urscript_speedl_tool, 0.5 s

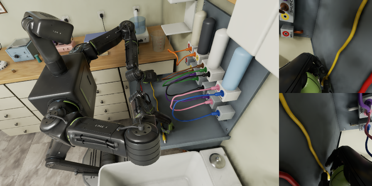R 56 672 356, 4 80 -59, 100 1 9, 6, tips 18 32 106, 18 63 108, 7 43 75, -10 40 66, -22 39 59. L 8 670 746, -8 80 60, -99 1 -13, 7, tips 18 -31 106, 18 -63 108, 6 -44 74, -10 -40 66, -22 -39 59. Base. Camera 676, -7 72 69, 100 9 0

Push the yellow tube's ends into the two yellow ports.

speedl(in_tool([0.003, -0.001, 0.004, 0.00, 0.00, 0.00]), a=5) # right
rq_move(243) # right
set_thumb([0.000, 0.005, 0.000]) # right
set_index([0.001, -0.005, 0.000]) # right
set_middle([0.000, 0.000, 0.000]) # right
set_ring([0.000, 0.000, 0.000]) # right
set_little([0.000, 0.000, 0.000]) # right
speedl(in_tool([0.005, 0.000, 0.005, 0.00, 0.00, 0.00]), a=5) # left
rq_move(240) # left
set_thumb([0.000, -0.006, 0.000]) # left
set_index([0.000, 0.005, 0.000]) # left
set_middle([0.000, 0.000, 0.000]) # left
set_ring([0.000, 0.000, 0.000]) # left
set_little([0.000, 0.000, 0.000]) # left
set_base([0.000, 0.000, 0.000])
